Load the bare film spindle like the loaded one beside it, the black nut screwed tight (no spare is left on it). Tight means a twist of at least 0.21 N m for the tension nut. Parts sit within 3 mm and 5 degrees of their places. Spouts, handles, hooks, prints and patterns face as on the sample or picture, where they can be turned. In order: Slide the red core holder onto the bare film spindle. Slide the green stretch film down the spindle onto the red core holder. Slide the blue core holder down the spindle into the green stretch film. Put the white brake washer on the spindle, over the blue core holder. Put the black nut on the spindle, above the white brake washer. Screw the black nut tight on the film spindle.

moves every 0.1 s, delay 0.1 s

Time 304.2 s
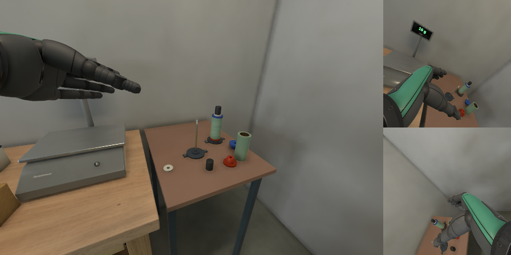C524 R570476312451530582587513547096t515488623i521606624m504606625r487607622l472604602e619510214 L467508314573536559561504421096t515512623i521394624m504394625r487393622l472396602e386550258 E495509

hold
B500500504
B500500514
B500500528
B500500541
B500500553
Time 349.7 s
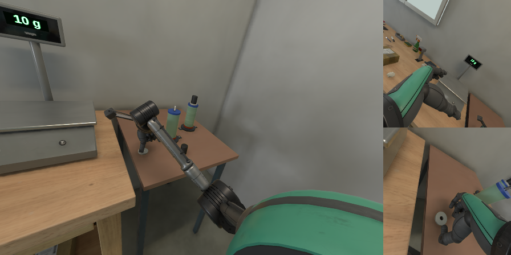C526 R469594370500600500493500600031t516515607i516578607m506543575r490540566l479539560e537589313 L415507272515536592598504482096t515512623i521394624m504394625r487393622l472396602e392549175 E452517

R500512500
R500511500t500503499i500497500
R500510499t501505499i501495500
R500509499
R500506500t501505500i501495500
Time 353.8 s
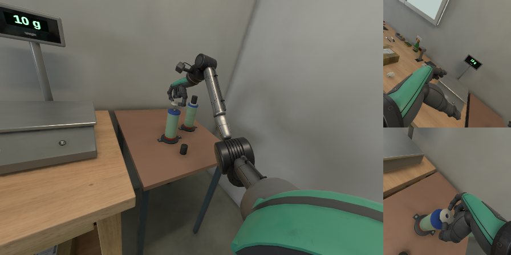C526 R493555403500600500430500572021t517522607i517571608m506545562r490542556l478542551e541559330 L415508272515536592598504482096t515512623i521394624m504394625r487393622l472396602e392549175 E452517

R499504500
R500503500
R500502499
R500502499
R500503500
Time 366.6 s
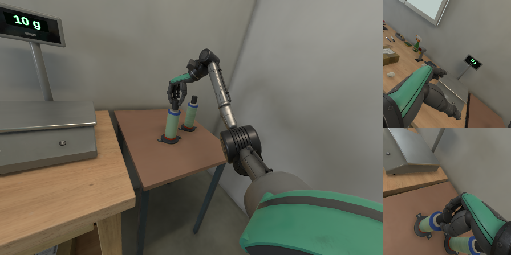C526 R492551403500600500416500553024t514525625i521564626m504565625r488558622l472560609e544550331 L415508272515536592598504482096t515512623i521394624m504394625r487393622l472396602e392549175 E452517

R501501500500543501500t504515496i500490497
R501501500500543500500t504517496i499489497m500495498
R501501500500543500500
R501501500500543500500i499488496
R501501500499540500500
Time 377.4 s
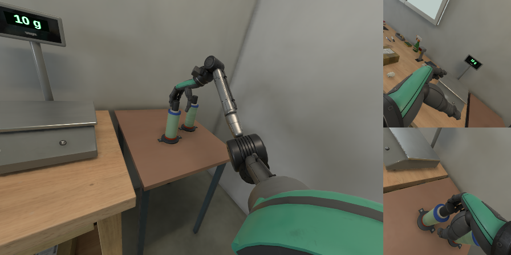C526 R499555403500600500413500550061t515510624i522590625m504584626r487584622l472586609e550555330 L415508272515536592598504482096t515512623i521394624m504394625r487393622l472396602e392549175 E452517

R480499502500494499500t500503500i499499500m500497500r500497500l500497500
R477496494t500505500m500495500r500495500l500494500
R486493491501499500500m500495500r500495500l500494500
R495494494t500504500i500502500m500495500r500495500l500495500
Rt500504500m500496500
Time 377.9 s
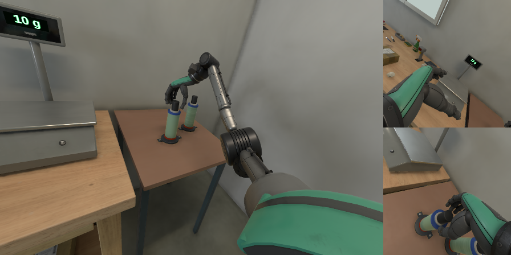C526 R493553402500600500410500544053t515515624i521588625m504578626r487579622l472580609e544551331 L415508272515536592598504482096t515512623i521394624m504394625r487393622l472396602e392549175 E452517

Rt500509499i500493500m500497499r500499500l500500501
Rt500501500i500498500m500499500r500499500l500499500
Rt500500501i500493500l500499500
Rt500501500i500495500m500497500r500496500l500496500
R501500500t500504500m500495500r500494500l500495500
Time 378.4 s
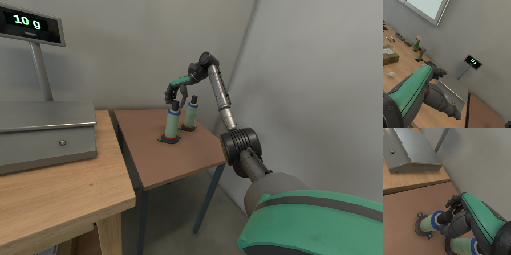C526 R492553402500600500410500544046t515519625i521583625m504575626r487576622l473577609e544551331 L415508272515536592598504482096t515512623i521394624m504394625r487393622l472396602e392549175 E452517

Rt500505500i500495500m500495500
Rt500504500i500495500m500495500r500494500l500496500
Rt500504500i500495500m500495500r500494500l500495500
Rt500504500i500495500m500495500r500494500l500495500
Rt500504500i500495500m500498500r500494500l500495500
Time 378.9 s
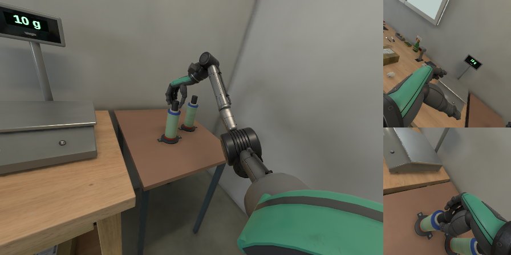C526 R493553402500600500410500544032t515525625i521575625m504568626r487567622l473570609e544551331 L415508272515536592598504482096t515512623i521394624m504394625r487393622l472396602e392549175 E452517

Rt500499500i500495500m500500499r500494500l500495500
Rt500499500i501495500r500494500l500495500
Ri501495500r500494500l500495500
Ri500495500r500494500l500495500
Ri500495500r500494500l500495500
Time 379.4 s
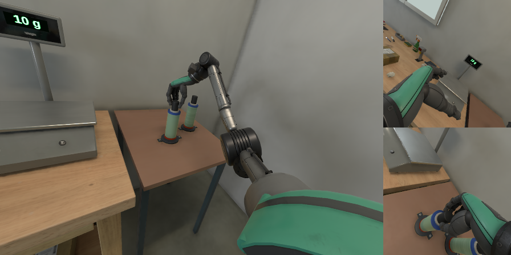C526 R493553402500600500410500544029t515524625i521568626m504568625r487558622l473562609e544551331 L415508272515536592598504482096t515512623i521394624m504394625r487393622l472396602e392549175 E452517

Rt501512498i499495499m500498500r500506500l500503500
Rt502524493i499489497m500495499
Rt502521494i499490497
Rt501521493i500489496m500495498
Rt502525491i500485495m500493497
R500500500500504500500t502527490i499484495m500492497
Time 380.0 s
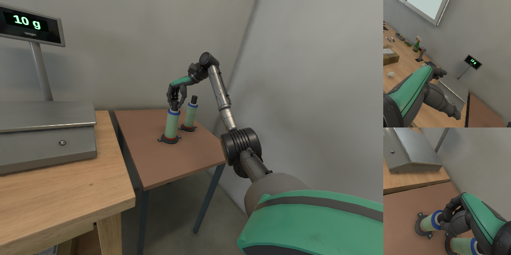C526 R493553402500600500410500544024t516528624i521567626m504568625r487563622l473564609e544551331 L415508272515536592598504482096t515512623i521394624m504394625r487393622l472396602e392549175 E452517

R500499500500510500500t502529488i499483494
R500499500500514500500t503533486i499481493m501491497
R500499501500515500500t505536484i499479492m501489496
R500499501500515500500t506537483i498478492
R500499501500515500500t507537482i498479492m500488495
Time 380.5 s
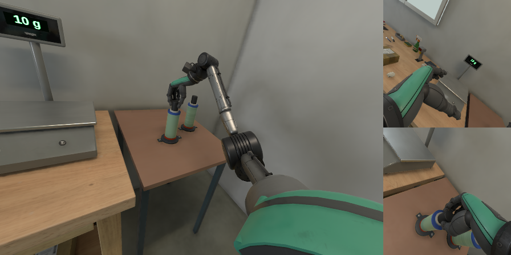C526 R493553402500600500419500559023t513529624i522566625m504568625r487563622l473564609e546554331 L415508272515536592598504482096t515512623i521394624m504394625r487393622l472396602e392549175 E452517

R500499501500515500500t508537482
R500499501500516500500
R500499501500516500500
R500499501500515500500
R500499502500515500500t511537483
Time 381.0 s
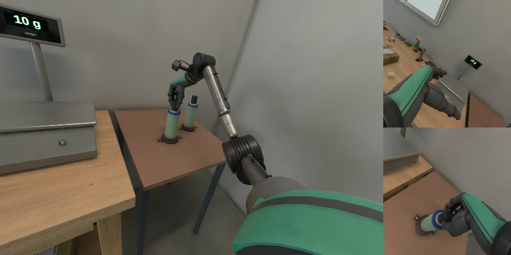C526 R492553402500600500439500579022t511530623i522565625m503568625r487563622l473564609e547556330 L415508272515536592598504482096t515512623i521394624m504394625r487393622l472396602e392549175 E452517

R501499502500516500500
R501499502500514500500
R501499501500509500500
R501499501500507500500t513537482
R501500500500500500500
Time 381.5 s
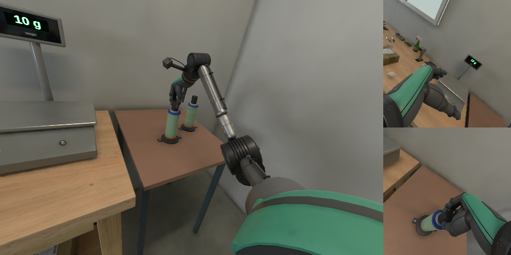C526 R492553402499600500458500591022t510530623i523565625m503568625r487563622l473564609e546557330 L415508272515536592598504482096t515512623i521394624m504394625r487393622l472396602e392549175 E452517

hold
hold
hold
Rt514537482i497478491m501487495
hold
R500500501500504500500
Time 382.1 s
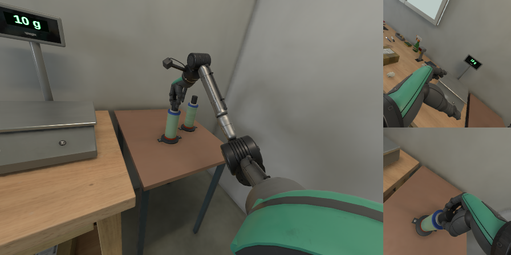C526 R492553402499600500458500591022t511530623i522565625m503568625r487563622l473564609e546557330 L415508272515536592598504482096t515512623i521394624m504394625r487393622l472396602e392549175 E452517

R500500501500508500500
R500500500500510500500
R501500501500511500500t515537482
R501500501500508500500
hold
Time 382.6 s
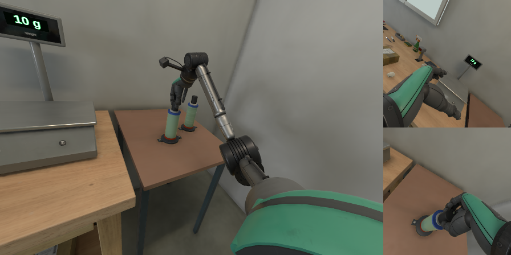C526 R492553402499600500469500595022t511530624i521566625m504568625r487563622l473564609e545557330 L415508272515536592598504482096t515512623i521394624m504394625r487393622l472396602e392549175 E452517

hold
R501499500t510524492i499486496m500492498
Rt502504499i500498499m500498499
Rt500499500i500501500m500501500r500501500l500501500
R501499500t500499500i499502500m500501500r500502500l500502500
Rt501499500i499502500m500502500r500503500l500503500
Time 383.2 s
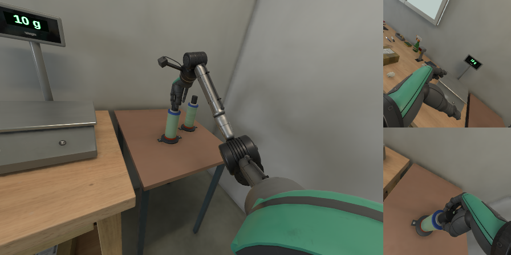C526 R492553402499600500471500596026t511527624i522567625m503570625r487563622l473565609e545557330 L415508272515536592598504482096t515512623i521394624m504394625r487393622l472396602e392549175 E452517

Rt501498500i499502500m500503500r500503500l500503500
Rt502491500i500507500m500507500r500510500l500510500
Rt503488500i500512500m500509500r500511500l500513500
Rt503491500i500510500m501506500r500510500
Ri500503500m501501500
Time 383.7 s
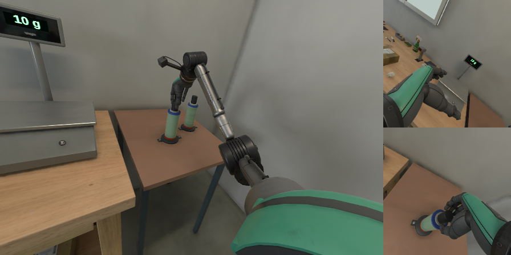C526 R492553402499600500472500596045t513518624i521578625m503578625r487574622l473577610e545557330 L415508272515536592598504482096t515512623i521394624m504394625r487393622l472396602e392549175 E452517

R500498500t501498500i499500500m501500500r500504499l500503500
R500491500t501493500i500505500m500506500r500508499l500507500
R500482499t501489500i500510500m500511500r500512500l500510499
R501470497l500508499
R502462493
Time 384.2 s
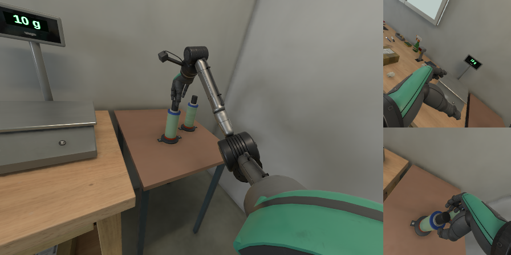C526 R492548402499600500472500596063t515508624i521586625m504586625r487587622l473588609e544555331 L415508272515536592598504482096t515512623i521394624m504394625r487393622l472396602e392549175 E452517

R505463485l500502500
R508469479
R508478481
R505486487
R502493494
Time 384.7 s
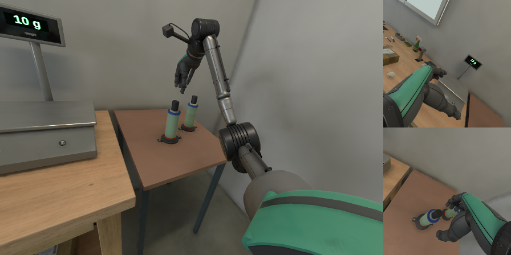C526 R495532394499600501472499596069t515505624i521589625m504589625r487590622l473590609e541548332 L415508272515536592598504482096t515512623i521394624m504394625r487393622l472396602e392549175 E452517

hold
R500500499
hold
hold
hold
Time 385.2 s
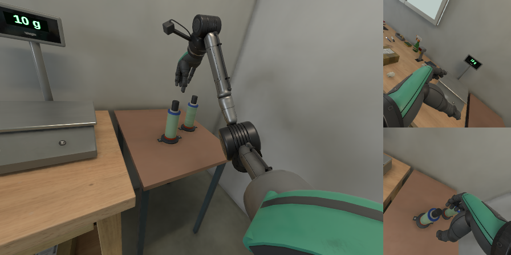C526 R495531393499600500472500596069t515505624i521589625m504589625r487590622l473590609e542547332 L415508272515536592598504482096t515512623i521394624m504394625r487393622l472396602e392549175 E452517

hold
hold
hold
hold
hold
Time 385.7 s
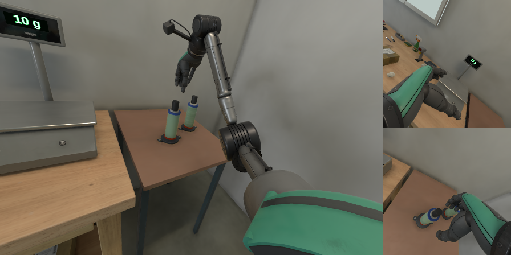C526 R495531393499600500472500596069t515505624i521589625m504589625r487590622l473590609e542547332 L415508272515536592598504482096t515512623i521394624m504394625r487393622l472396602e392549175 E452517

done
